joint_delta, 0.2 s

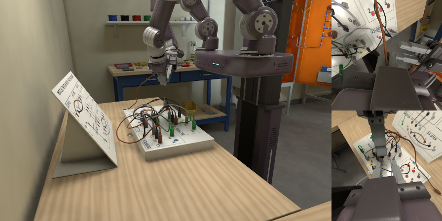R joints 18 32 25 142 -64 -57 -28, 323 -100 1034, 40 66 -63, 88 -47 7, 30. L joints -19 34 17 107 55 45 -58, 342 -47 1036, -30 -51 -81, -39 -71 59, 12. Torso joints 828. Base. Camera 635 876 1210, -29 -90 -31, -95 32 -3

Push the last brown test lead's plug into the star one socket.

R512429470496493637464500 L457488500515491441540488 B500500500
